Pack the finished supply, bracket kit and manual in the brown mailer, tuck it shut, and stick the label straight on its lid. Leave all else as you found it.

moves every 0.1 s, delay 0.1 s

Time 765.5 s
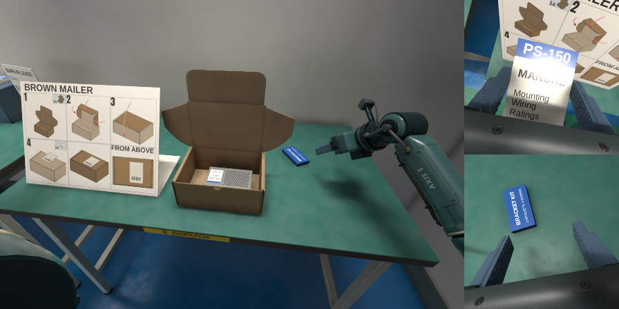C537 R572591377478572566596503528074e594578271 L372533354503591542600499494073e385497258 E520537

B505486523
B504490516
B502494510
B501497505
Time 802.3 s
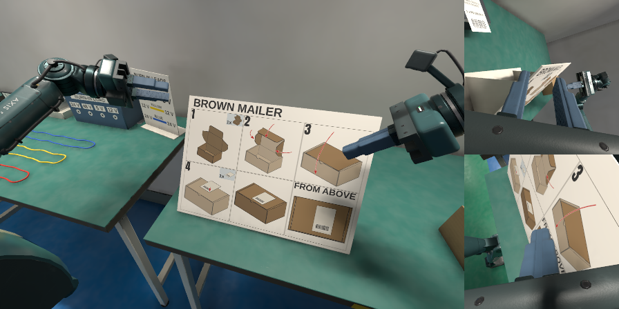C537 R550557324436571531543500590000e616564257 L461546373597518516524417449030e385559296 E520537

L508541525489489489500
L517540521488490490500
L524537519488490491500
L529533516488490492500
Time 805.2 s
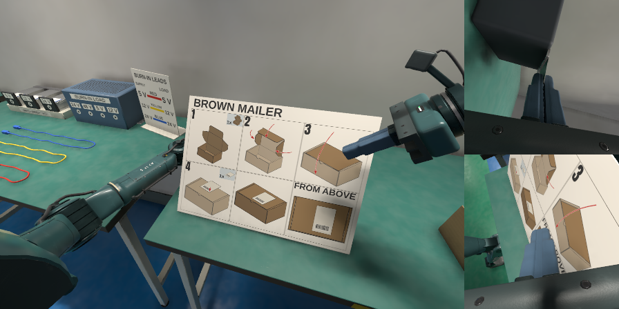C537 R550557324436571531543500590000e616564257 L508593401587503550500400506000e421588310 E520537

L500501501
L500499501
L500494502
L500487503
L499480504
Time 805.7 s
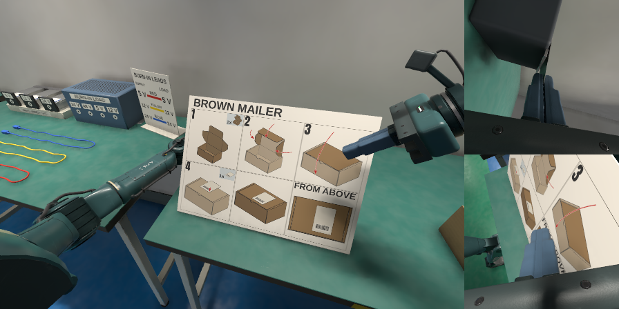C537 R550557324436571531543500590000e616564257 L508591401587504550501400507000e420587310 E520537

L497478504
L493475502
L489474501499501501500
L484472501498504502500
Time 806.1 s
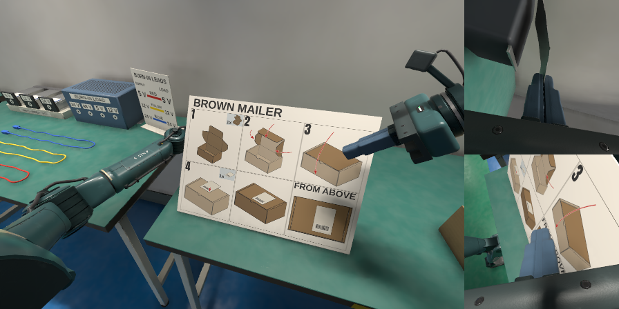C537 R550557324436571531543500590000e616564257 L506581402587505549501400507000e415580313 E520537

L481470500498507502500
L479468499498509503500
L478466498498511504500
L477462496500512504500
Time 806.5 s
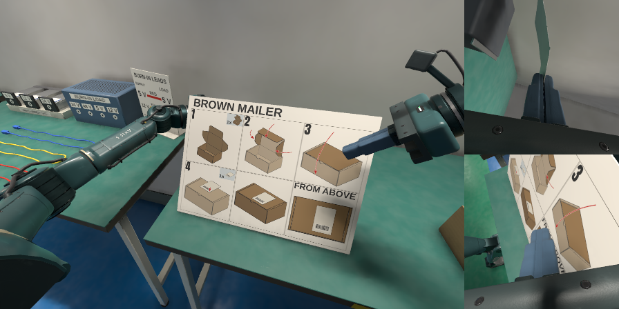C537 R550557324436571531543500590000e616564257 L497567402592510538507401510000e410570315 E520537

L478459492503513504500
L481457486506512503500
L484456481509512502500
L488457476511512502500
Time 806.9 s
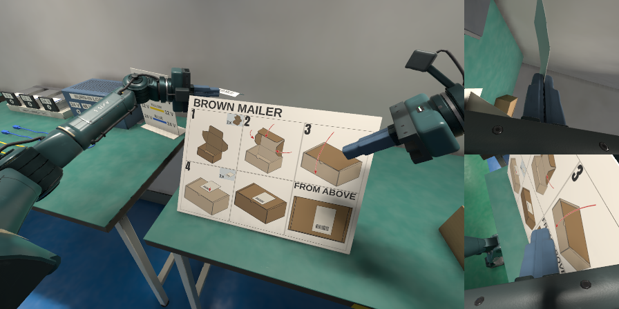C537 R550557324436571531543500590000e616564257 L489551397596512524512401502000e408563317 E520537

L492459471511511501500
L495460467509510499500
L496461464507510498500
L497462463505511497500
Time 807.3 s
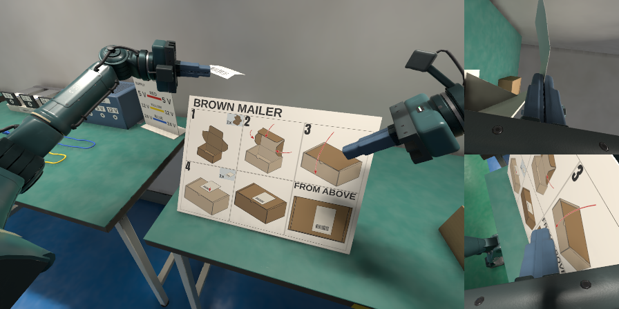C537 R550557324436571531543500590000e616564257 L486534385599510510512402485000e404557315 E520537

L496465465502511496500
L497470471501509496500
L497478479500507497500
L498489489
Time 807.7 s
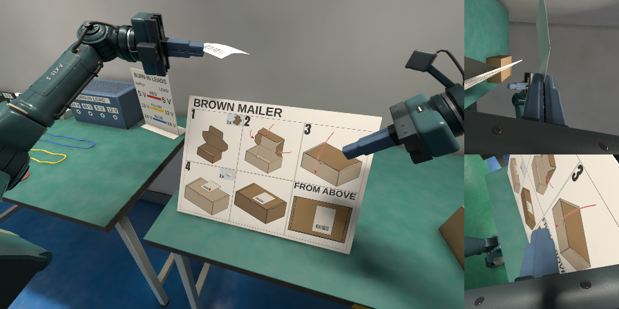C537 R550557324436571531543500590000e616564257 L484519370600505496504402480000e400554314 E520537

L500497496
hold
hold
hold
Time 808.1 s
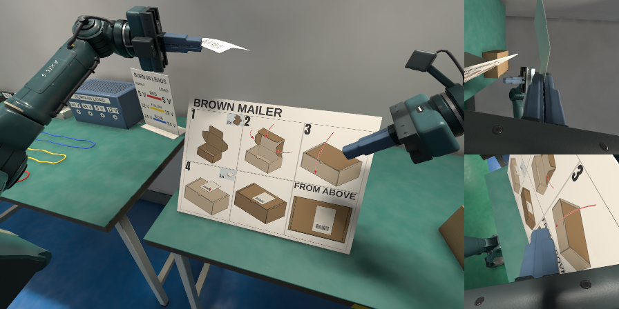C537 R550557324436571531543500590000e616564257 L484518369600504495503402481000e400553313 E520537

hold
B500499500
B500497499
L500500500 B500493498
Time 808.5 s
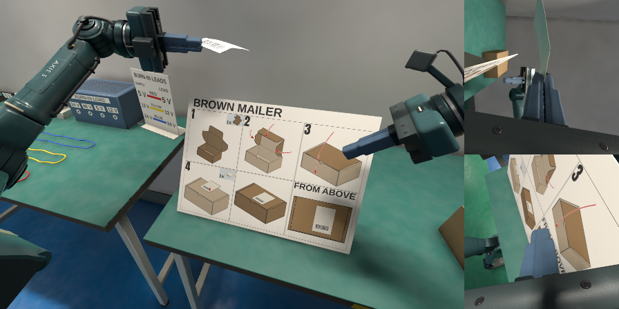C537 R550557324437571531543500590000e616564257 L484518369600504495503402481000e400553313 E520537

B499490498
B499486497
B499483496
B499480495
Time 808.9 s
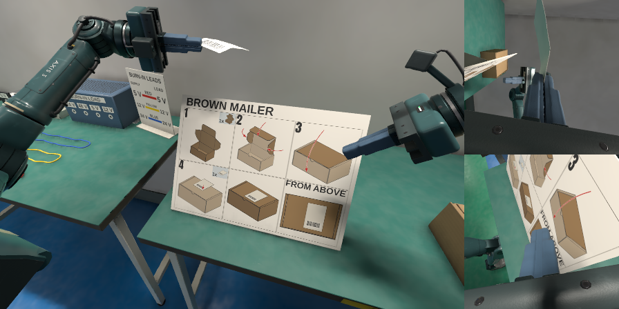C537 R550557324437571531543500590000e616564257 L484518369600504494503402481000e400553313 E520537

B499477494
B499474494
B499471493
B498469493
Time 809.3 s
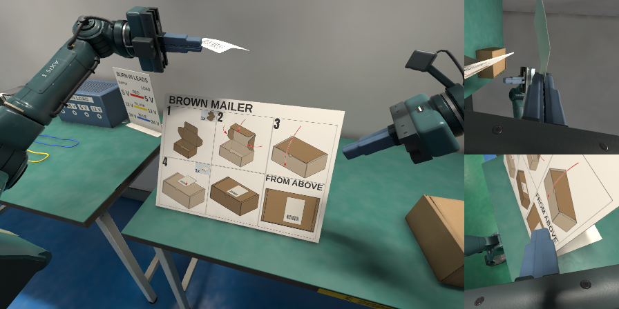C537 R550557324436571531543500590000e615564258 L484518369600504495503402481000e398553314 E520537

B498467492
B498466492
B498464491
B498462491
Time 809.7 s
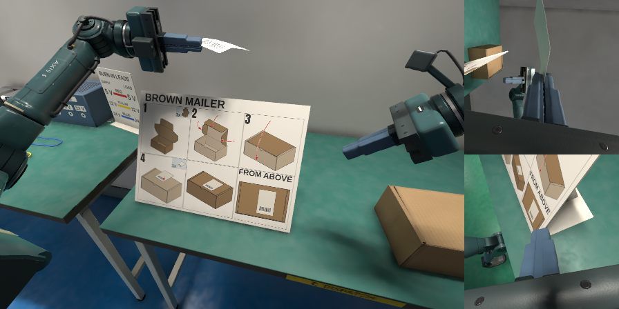C537 R550557324436571531543500590000e614564258 L484518369600504495503402481000e398553314 E520537

B498461491
B498461491
B498461490
B498460490
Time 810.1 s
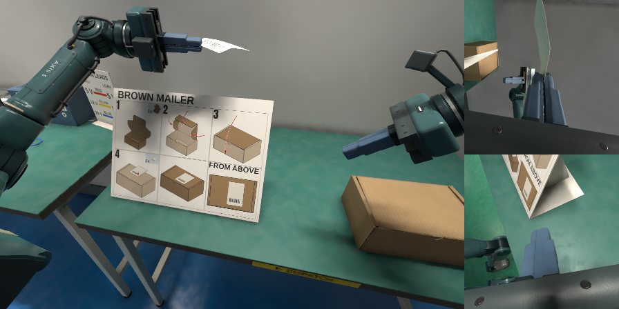C537 R550557324436571531543500590000e614564258 L484518369600504495503402481000e398553314 E520537

B498460491
B498461491
B498463491
B498464491
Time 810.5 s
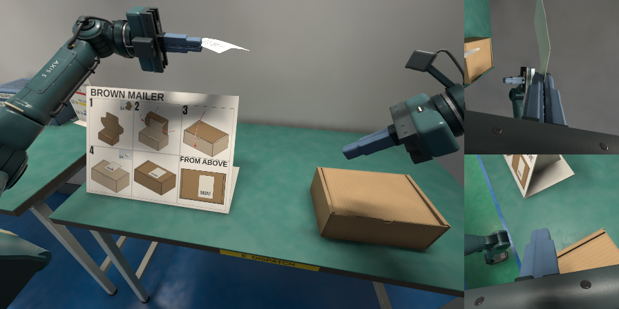C537 R550557324436571531543500590000e614564258 L484518369600504495503402481000e398553314 E520537

B498465492
B498467492
B499469492
B499471493
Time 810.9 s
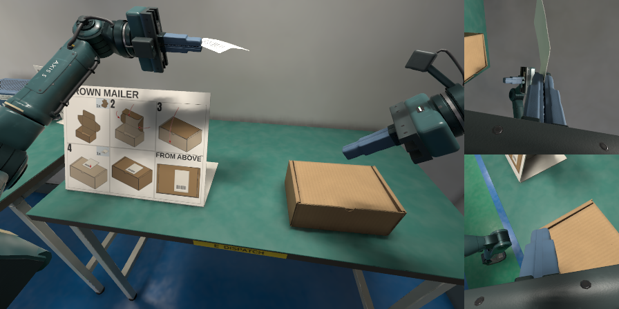C537 R550557324436571531543500590000e615564258 L484518369600504495503402481000e398553314 E520537

B499474494
B499477495
B499479495
B499482496
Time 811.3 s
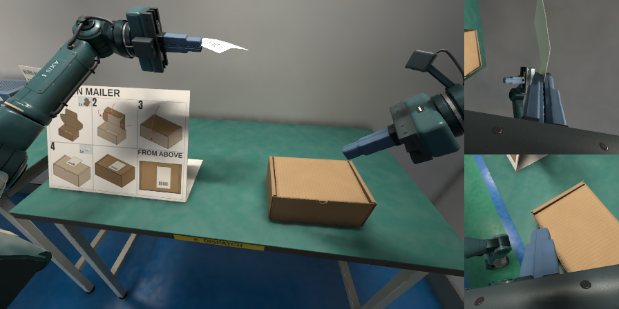C537 R550557324436571531543500590000e615564257 L484518369600504495503402481000e399553314 E520537

B499486496
B499490497
B500493498
hold
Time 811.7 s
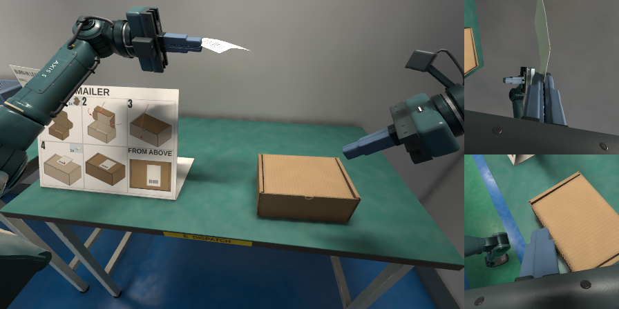C537 R550557324436571531543500590000e616564257 L484518369600504495503402481000e400553313 E520537

hold
hold
hold
hold
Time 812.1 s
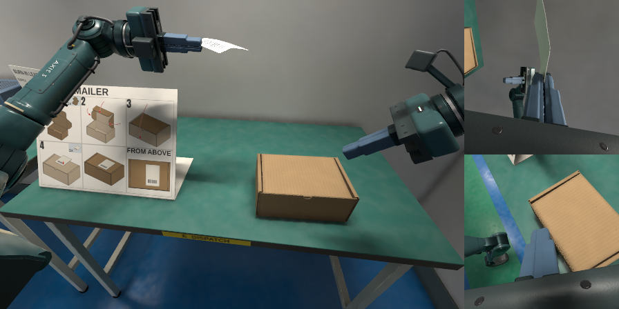C537 R550557324436571531543500590000e616564257 L484518369600504495503402481000e400553313 E520537

L502500495501500499500
L504500489501500497500
L508503482502500495500
L513506477502499494500
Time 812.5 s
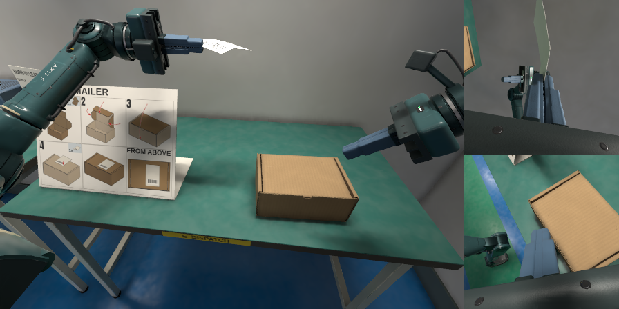C537 R550557324436571531543500590000e616564257 L486519365600501495499402479000e398555311 E520537

L520513474500497493500
L525519473499494493500
R502503504 L529525475497492493500
R504506509500499500500 L531528478495491494500
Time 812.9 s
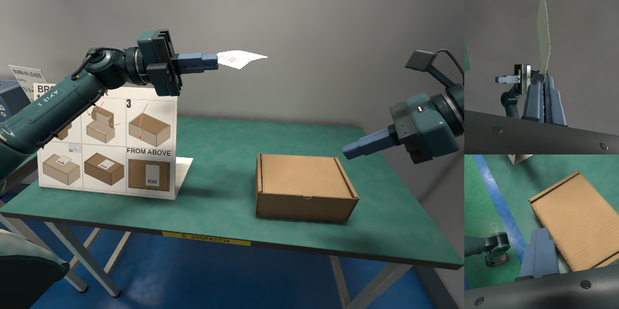C537 R550557325436571531543500590000e616564257 L494525355600492501492402479000e393559305 E520537

R508512517500498500500 L532531481494490495500
R511515523500498500500 L532532483493489495500
R513518527500498500500 L533534485492489496500
R513519528500498500500 L533534487492489497500
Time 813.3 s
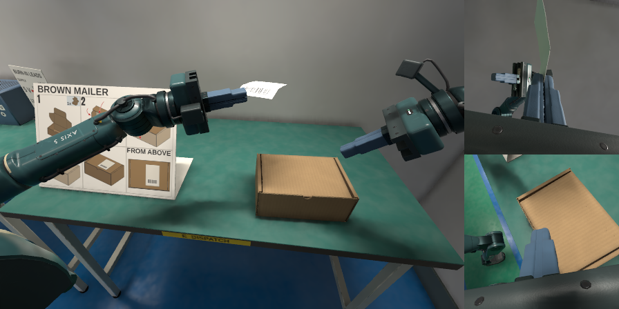C537 R554562332435571529540500591000e615565259 L508538347597485517487402487000e391565301 E520537

R514519529500498500500 L532534488492489498500
R514518529500497500500 L532535489492489499500
R513518528 L531536490491489501500
R513519528501498500500 L531537491491489503500
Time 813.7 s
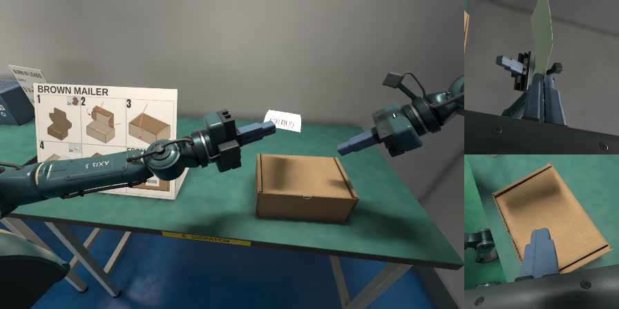C537 R560570345434571525536501593000e610565264 L523553342593486534486401497000e396564307 E520537

R512517525501498500500 L529536493492490505500
R510514521500498499500 L527533494493492506500
R506509514500499499500 L523528495494493507500
R503504508 L520522496495495508500
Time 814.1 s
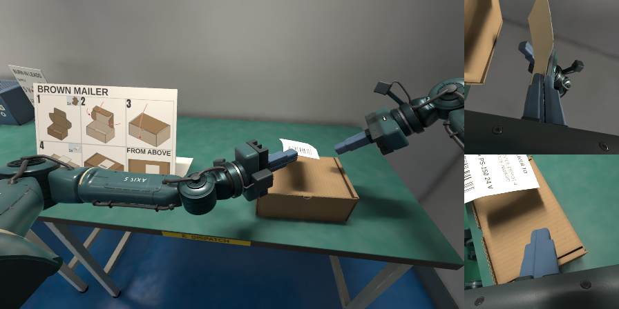C537 R564577355433571523533501594000e603562271 L536569338587498549494401508000e413568317 E520537

R502501503 L514516498496497507500
L508510499497499505500
hold
L501501500500500501500
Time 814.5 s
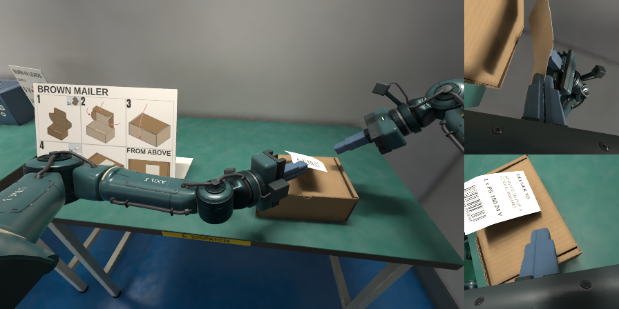C537 R565577356433571524533500594000e603562272 L540574338586507551501401512000e418568320 E520537

L500500500
hold
hold
hold
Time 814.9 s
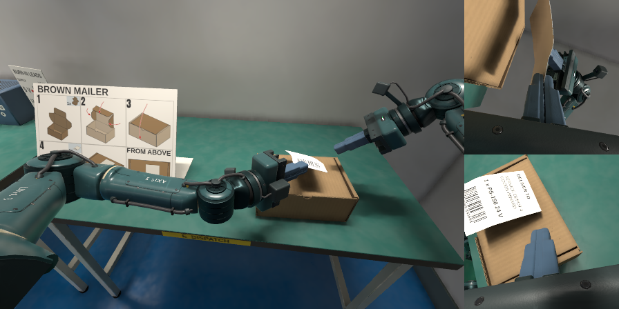C537 R565577356433571524534500594000e603562272 L540574338586507551501401512000e418567320 E520537

L500501500500500499500
R499501501 L500503501500500497500
R495503502 L501507501499500494500
R488505502 L501511500499500493500
R479508503 L501515500500500495500
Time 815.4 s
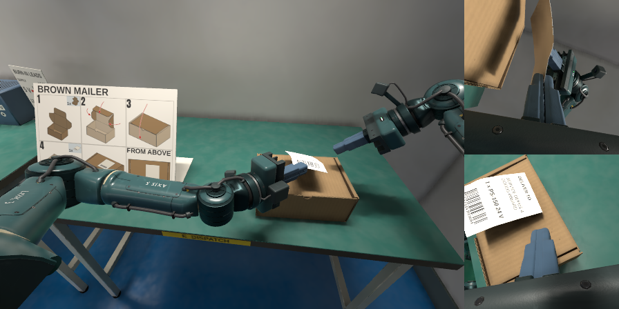C537 R564578357433571524534500594000e603562272 L540575338586504551497401513000e418571319 E520537

R473511505 L500517500500500497500
R468514506 L500518500
R467515505 L500516499
R472514504 L500511500
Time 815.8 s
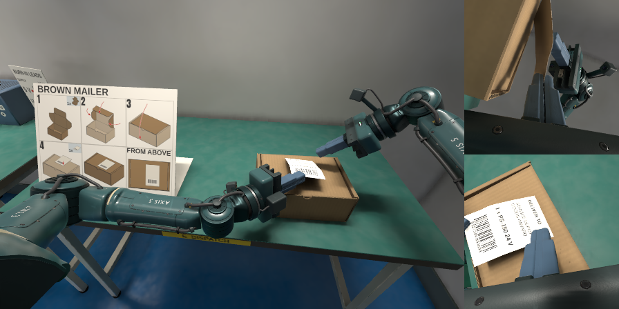C537 R553582358433571524534500594000e599565274 L540582338586499551492401513000e418579315 E520537

R479513504 L500506500
R487513503
R495512501
R499509500
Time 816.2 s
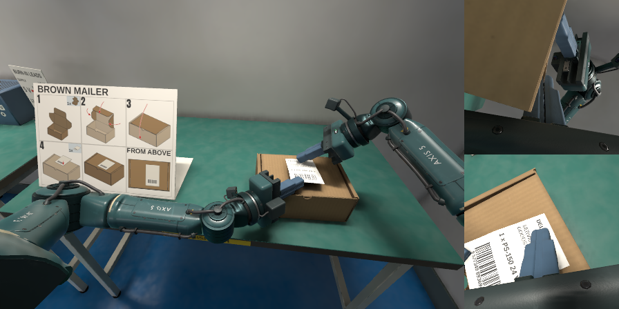C537 R543589360433571524534500594000e595568275 L541585338586499551492401513000e418581314 E520537

R500508500 L500499500500500500513
hold
R500508500 L500499499
L500499500
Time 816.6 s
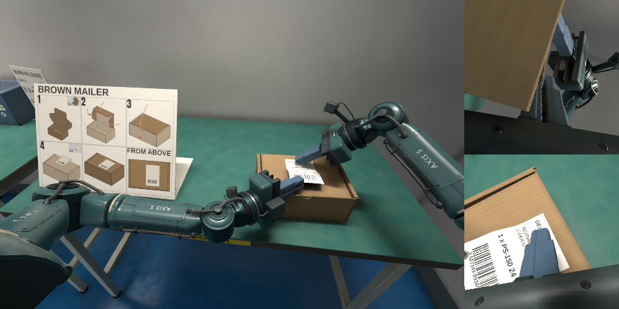C537 R543589360433570524534499594000e595569276 L541585338586499551492401513009e418581314 E520537

L500498499
L500497495
R500507500 L499496489
R500505498 L497496484e498498500
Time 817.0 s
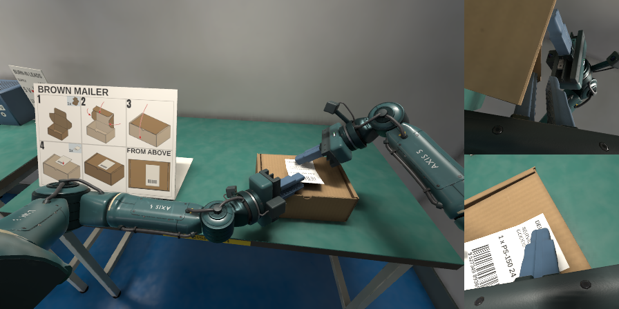C537 R543589360433570524534499594000e595569275 L540584337586499551492401513013e418580314 E520537

R499501494 L493494484e496496500
R499498486 L487487488
R498496481 L480481494500500500540
R498499481 L474477502500500500540
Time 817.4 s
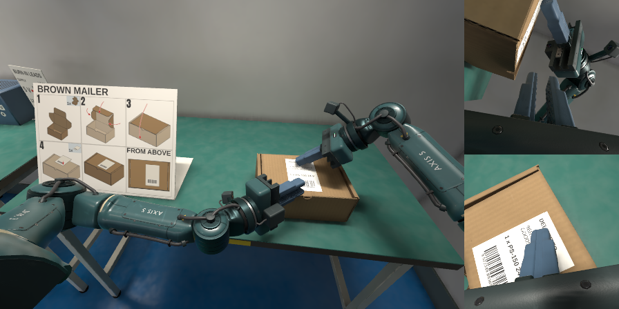C537 R543589357433571524534500594000e596570274 L537581331586500551492401513013e415578314 E520537

R499504483 L471475508500500500540
R500508490 L470475512500500500540
R500507496 L470475513500500500540
R500506498 L474479512500500500540
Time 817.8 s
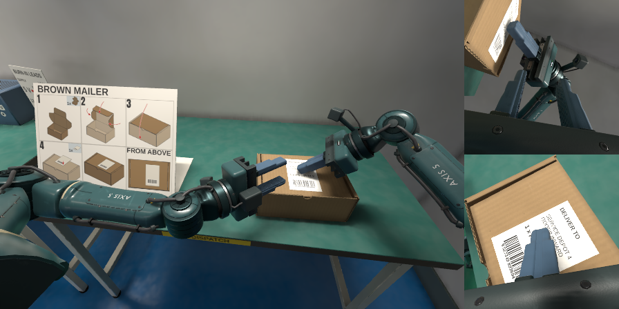C537 R542589351433570525534499594000e601573269 L524569334586500551492401513047e399565309 E520537

R500505497 L479484510500500499540
R499502493 L487490507500500499540
R499498488e503504495 L493495504500500500540
R498497482
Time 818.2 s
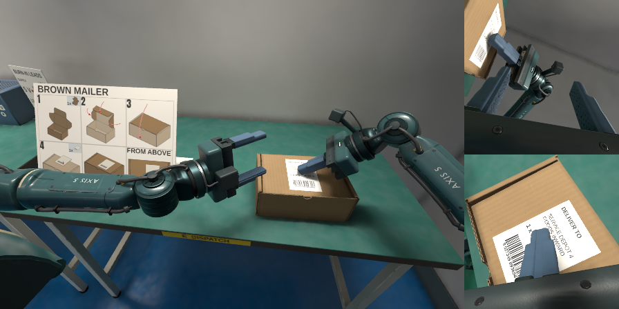C537 R542589350433570525534499594000e602574268 L516563337586499551491401513079e394560306 E520537

R498498479
R499503482
R499507489
R499507495
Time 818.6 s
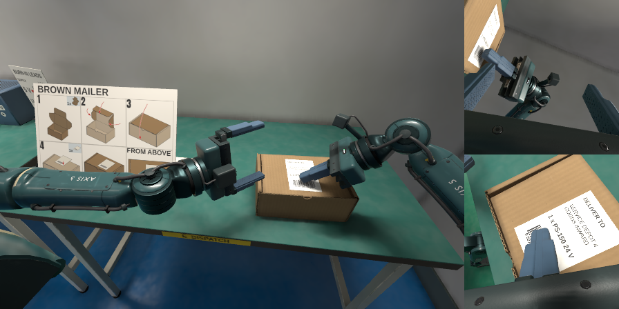C537 R542589342433571524534500594000e605576263 L515563337586499551492401513110e393560305 E520537

R500506498
R501503499
R504497498
R509488499
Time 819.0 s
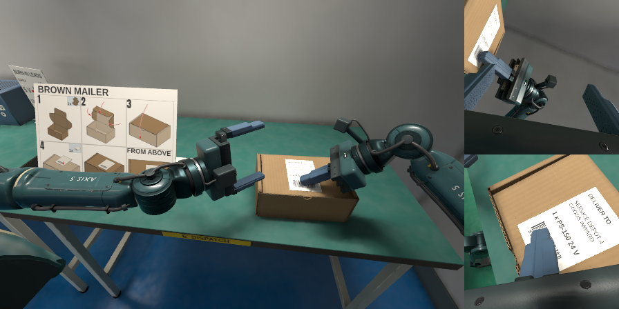C537 R542590341433570525534499594000e605577262 L515563337586499551491401513110e393560305 E520537

R515478500500500500540
R524476500500500500540
R533479499500500500540
R540482499500500500540
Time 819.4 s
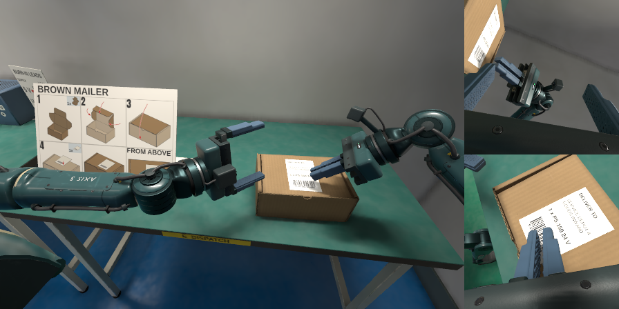C537 R548583340433571524534500594010e608573262 L515563337586499551491401513110e393560305 E520537

R543485499500499500540
R544486500500499500540
R543486499500500500540
R536487499500500500540
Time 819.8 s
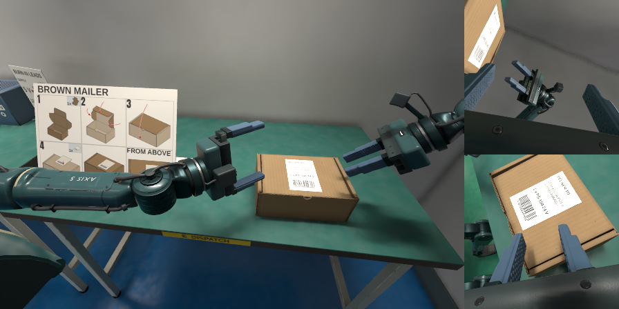C537 R566576340433571524533500594046e613568259 L515563337586499551491401513110e393560305 E520537

R529490499500500500540
R517495500500500500540
R508498500500500500537
hold
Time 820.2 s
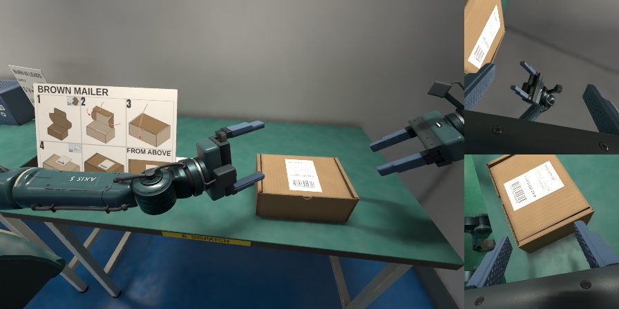C537 R578572340433570524533500594082e615563258 L515563337586499551491401513110e393560305 E520537

hold
hold
hold
hold
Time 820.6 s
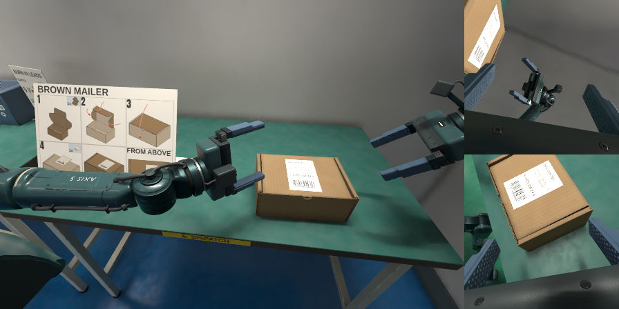C537 R579572340433570524533500594110e616563258 L515563337586499551491401513110e393560305 E520537

hold
hold
hold
hold
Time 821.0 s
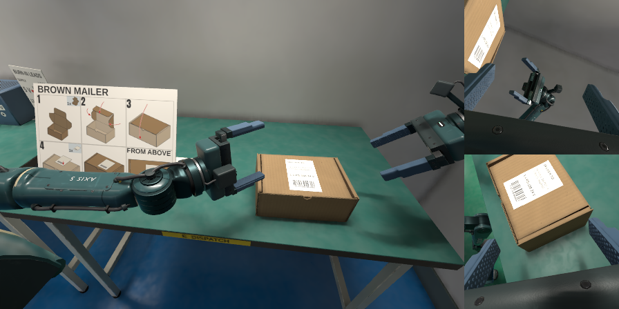C537 R579572340433570524533500594110e616563258 L515563337586499551491401513110e393560305 E520537

hold
hold
